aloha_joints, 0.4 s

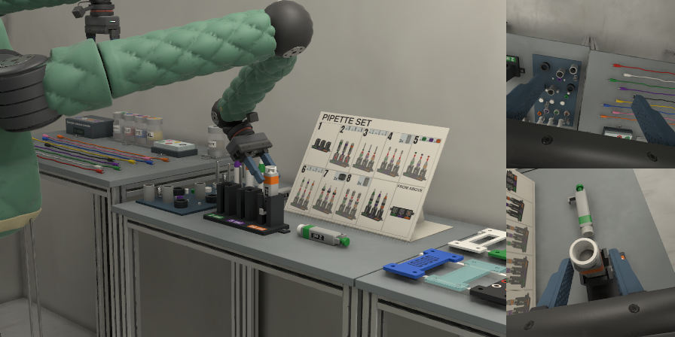R joints 106 24 -123 102 -97 103 -20, 759 -171 136, 5 -70 -71, -100 -7 0, 46. L joints 123 64 -100 126 113 -97 62, 569 297 412, 0 0 -100, 0 100 0, 110. Torso joints 707. Camera -619 -1731 591, 64 74 -20, 76 -65 0
[2.148, 1.125, -1.749, 2.208, 1.968, -1.700, 1.087, 1.00, 1.845, 0.419, -2.152, 1.784, -1.689, 1.802, -0.344, 0.42, 0.707]

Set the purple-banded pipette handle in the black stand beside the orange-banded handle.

[2.147, 1.123, -1.749, 2.207, 1.967, -1.699, 1.088, 1.00, 1.855, 0.391, -2.055, 1.700, -1.541, 1.805, -0.294, 0.45, 0.707]
